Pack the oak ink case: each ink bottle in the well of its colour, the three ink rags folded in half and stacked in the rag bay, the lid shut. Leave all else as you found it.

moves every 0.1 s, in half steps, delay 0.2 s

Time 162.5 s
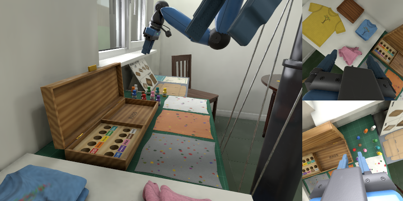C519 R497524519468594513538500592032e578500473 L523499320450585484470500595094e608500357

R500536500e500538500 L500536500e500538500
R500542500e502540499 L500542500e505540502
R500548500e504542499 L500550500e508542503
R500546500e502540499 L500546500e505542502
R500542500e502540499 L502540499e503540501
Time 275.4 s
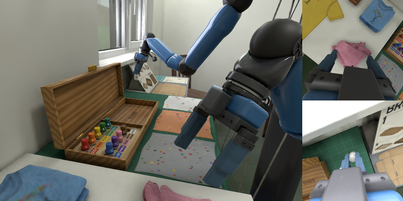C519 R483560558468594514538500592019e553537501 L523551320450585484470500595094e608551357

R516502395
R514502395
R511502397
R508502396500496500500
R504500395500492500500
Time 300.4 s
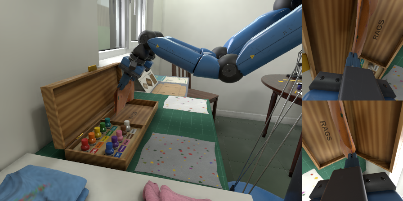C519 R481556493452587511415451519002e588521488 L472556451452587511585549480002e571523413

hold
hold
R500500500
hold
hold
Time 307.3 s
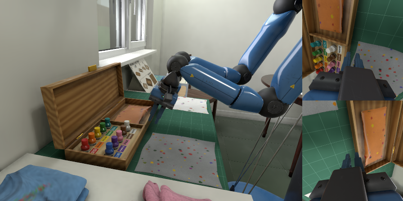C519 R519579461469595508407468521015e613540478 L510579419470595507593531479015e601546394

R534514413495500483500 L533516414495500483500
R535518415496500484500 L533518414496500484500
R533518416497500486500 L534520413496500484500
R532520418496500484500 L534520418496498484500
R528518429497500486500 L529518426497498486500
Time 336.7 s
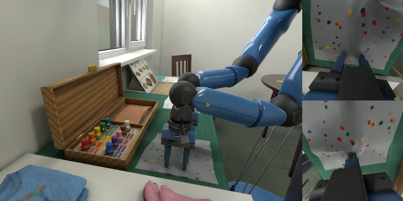C519 R538596414500600500402500522002e604528457 L527596375500600500598500478044e605548383

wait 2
L500502500
L500504500
L500504500
L500504500
L500506500
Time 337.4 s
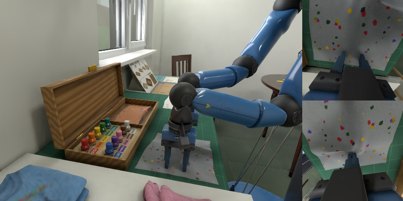C519 R538596414500600500402500522002e604528457 L527596375500600500598500478044e606548383

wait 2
L500506500500500500490
L500506500500500500490
L500508500500500500490
hold
L500508500500500500490
L500506500500500500490
L500506500502500499490
L500508500502500499490
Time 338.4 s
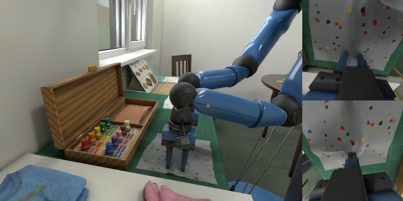C519 R538596414500600500402500522002e604528456 L527596375500600500598500478035e606548383

L500508500500500500490
L500506500500500500490
L500508500500500500490
L498508501500500500490
L500508500500500500492
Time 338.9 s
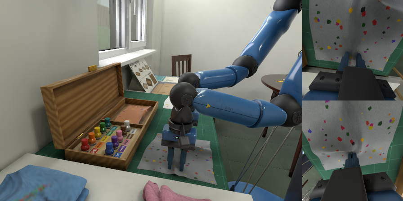C519 R538596414500600500402500522002e604528457 L527596375500600500598500478020e606548383

L500508500500500500492
L500506500502500499495
L500508500
hold
L500508500500500500500
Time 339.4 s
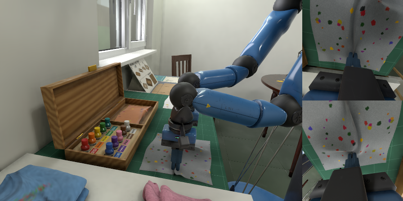C519 R538596414500600500402500522002e604528457 L527596375500600500598500478003e606548383

hold
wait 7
R501494502501500502500 L500496500501500502500
R499482503502500506500 L500484500502500506500
R496464501503500512500 L497468499503500512500
R496452501504500516500 L497454499504500516500
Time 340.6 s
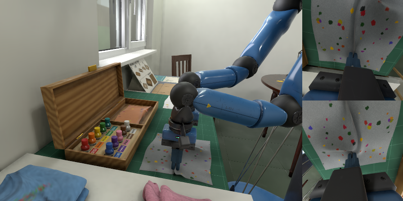C519 R538596414499600500402499522002e605528457 L527596375498600500598502478002e606548383

R494442502506500519500 L497440499503500518500
R493434505506500521500 L497432499504500520500
R493426505505500524500 L496426500505500524500
R493422503505500524500 L494422500506500526500
R491420506506500526500 L494420502506500526500
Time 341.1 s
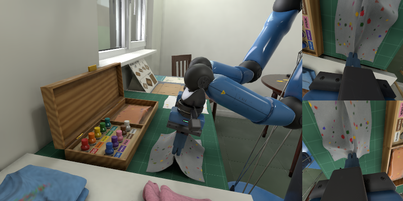C519 R536580415482598504404481521002e611533458 L526581375482598504596519478002e611549382

R489420511508500527500 L493420505506500526500
R488426524508500527500 L490424519506500526500
R484434541505500524500 L487432537505500524500
R483454560504502516500 L486452557504500516500
R482474574 L485474571
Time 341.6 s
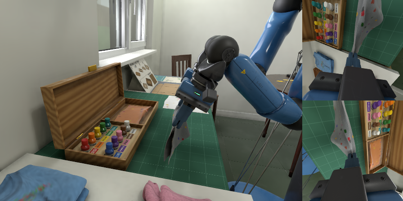C519 R533559419458590510412457519002e616536458 L524559378458590509588543480002e614550382

R482490578 L483488576501500502500
R482498580 L482496578
R484500579 L482500578
R486500579501500502500 L484500579
R484498579 L484500579501500502500
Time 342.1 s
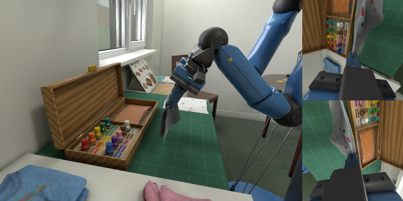C519 R529554439454588511414453520002e616539466 L519554398454588510586547481002e611550386

R484498579 L483498578
R482498580 L483500578
R480500579 L481500576
R474500575503500501500 L474500575
R469498573 L466500572
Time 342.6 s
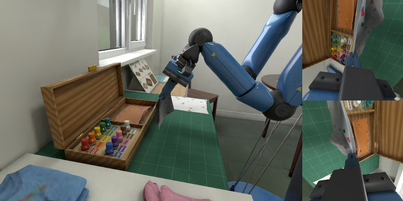C519 R524553461454588511414453519002e617542476 L515553419453588510586548481002e605548393

R458498568 L456500567501500502500
R449500561501502502500 L449500561
R442500553 L439500552
R436500545501500502500 L432500544
R430500536 L428502535501500502500
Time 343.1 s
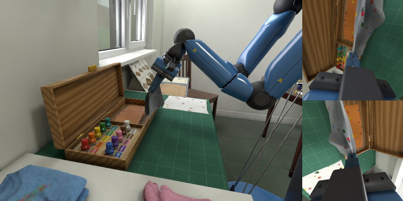C519 R513553479453588512414452519002e611540482 L504553438453588511586548481002e595543402

R426500531 L428502529
R430498525 L432500523
R439498520501500504500 L436500519499500503500
R446498517 L444500516
R454498514 L451500513
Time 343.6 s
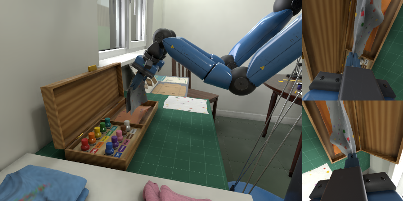C519 R494554489453587512415451519002e598531486 L485554447453587511585549481002e581533409

R461498511 L461500509
R467500509 L466500507
R475500508 L474500506
R483498507 L482500503
R489498504 L488500503501500502500
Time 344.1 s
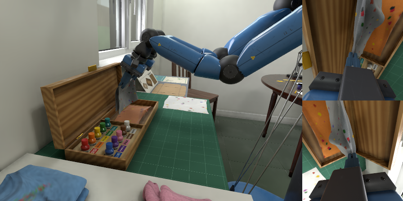C519 R482554492452587512415451519002e589522488 L473554451452587511585549481002e572524412

R494498502 L494500500
R498498501
hold
L500498500
hold
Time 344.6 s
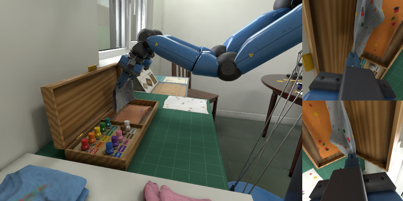C519 R480554493452587512415450519002e587520488 L471554452451587511585550481002e570522413

hold
hold
hold
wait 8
R496504501 L496504500
R493508503504502500500 L492508501
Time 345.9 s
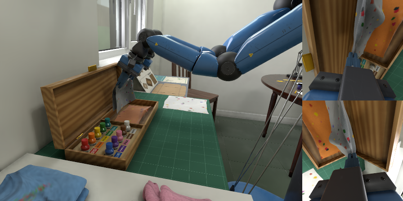C519 R480554493452587512415450519002e587520488 L471554452451587511585550481002e570522413

R487512505506504500500 L487512501
R484516504508506499500 L484516502498500501500
R483518505508506499500 L482518503
R483516505508506499500 L484516502
R487514505508504499500 L486514501
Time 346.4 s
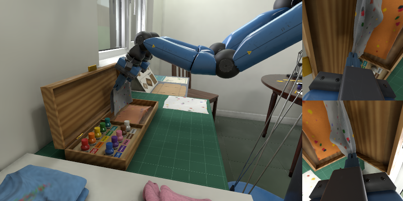C519 R477557494453586518415450519002e584517487 L468557453452587511585550481002e568520414

R489512504508504499500 L487512501498498501500
R491510504 L489508500
R494506502504502499500 L493506498
R497502503 L497504499
R499500503 L497502499
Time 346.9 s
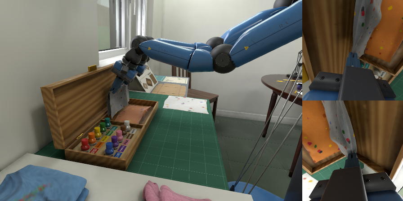C519 R473561495455586524415450519002e580510485 L464561453451587510585550481002e565516415

hold
hold
hold
hold
hold
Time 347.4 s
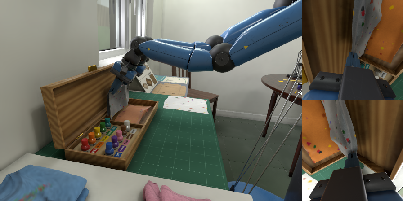C519 R473561495455586525415450519002e579509485 L463562453451587510585550481002e565515415

hold
hold
hold
hold
hold
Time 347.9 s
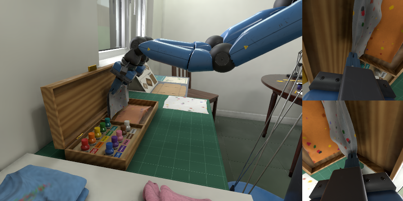C519 R473561495455586525415450519002e579509485 L463562453451587510585550481002e565515415

hold
R503508503 L502506499
R505516502 L504514499
R511520500 L511518496
R516520498 L517520495
R525518497 L526520494
R531516496 L529516493
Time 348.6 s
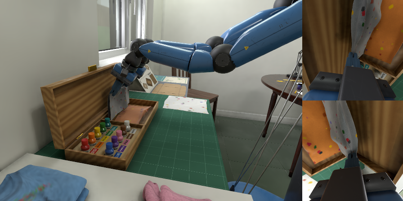C519 R474564495455586525415450519002e580510485 L464564453451587510585550481002e566516415

R533518496 L531516492
R531520496 L531518492
R528522495 L529522493
R528524495500500500500 L527524492
R526524496498500501500 L525526492
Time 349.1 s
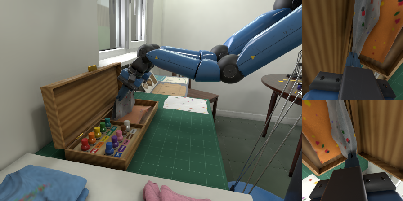C519 R481569493455586525415450519002e587520485 L472569452451587510585550481002e573525412

R525524497498498501500 L526526494
R525526497498498501500 L526524494
R526526496 L523524493
R526526496498500501500 L523526493
R525526497498498501500 L524526495500500500500
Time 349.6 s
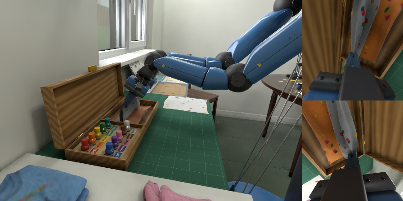C519 R488576492454586523415450519002e594527485 L479576450451587510585550481002e579531410

R525526497498498501500 L526526494
R525526497498500501500 L525526492
R525526497498500501500 L525526492
R526526496498498501500 L525526492
R525522497498498501500 L521522494
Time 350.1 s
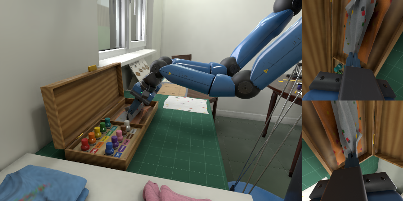C519 R494583490453586520416450519002e601533485 L485583449451587510585550481002e585536408

R518520497497500499500 L519520494500500500500
R516518498497500499500 L516516496
R513512499 L511514496
R509508501 L507508497
L506504498
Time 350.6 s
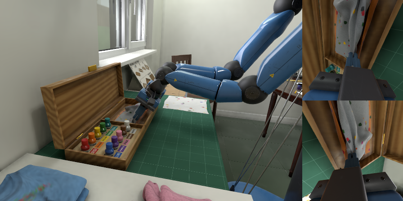C519 R500589489453587518415450519002e607537486 L490589447451587510585550481002e590539406

R503502501
hold
hold
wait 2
R497494503 L497494499
R493486503 L491488499
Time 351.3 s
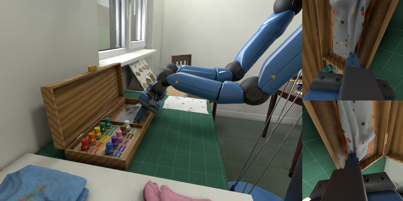C519 R501590489453587517415450519002e608538486 L491591447451587510585550481002e592540405

R489480504 L487480501
R485478506 L484476502
R483476507502502499500 L482474503
R481472507 L481474501
R481470506503500501500 L481472501
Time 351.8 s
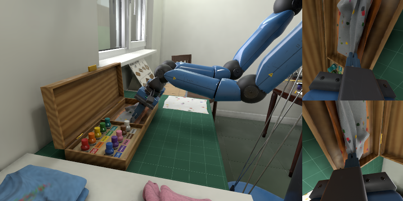C519 R498586489453587518415450519002e606536486 L488586448451587510585550481002e589539406

R481470506503500501500 L481472501
R483472507502502499500 L481470501
R483472507502502499500 L480470504
R481472507 L480472504
R481472507502502499500 L479472502
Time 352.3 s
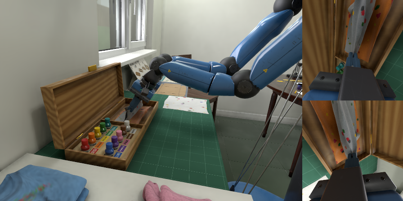C519 R493579491453586519415450519002e600533486 L483579449451587510585550481002e584535408

R481472506504502499500 L481472501
R481472506 L479472502
R481472507 L479472502
R480472508 L478472504
R478474509502502499500 L478474504
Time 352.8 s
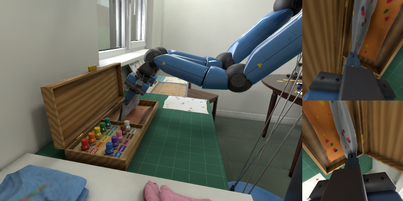C519 R487571492454586521415450519002e594527485 L478572450451587510585550481002e579531410

R478474509 L477474503
R477476507503502501500 L477474503
R477476507 L477476503
R475476508504502499500 L475478501
R474480510 L473480502
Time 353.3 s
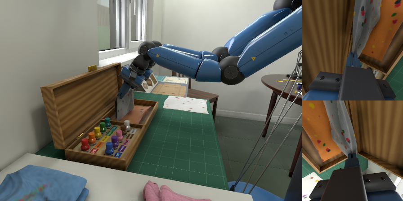C519 R481565493454586522416450519002e588521485 L472565452451587510585550481002e573525412

R475488508 L474488504498498501500
R478496509 L475496503
R481500507 L479500502
R485502506 L485502500
R491504506 L491502499
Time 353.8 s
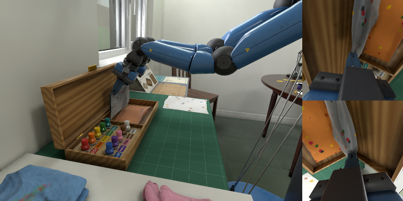C519 R474562495455586523415451519002e581512485 L465562453451587509585550481002e567517415

R495502504 L494500500
hold
L499498498
hold
hold
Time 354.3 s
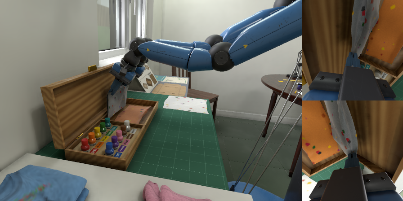C519 R472563495455586523415450519002e578508486 L463563453451587509585550481002e564514415

hold
hold
hold
hold
hold
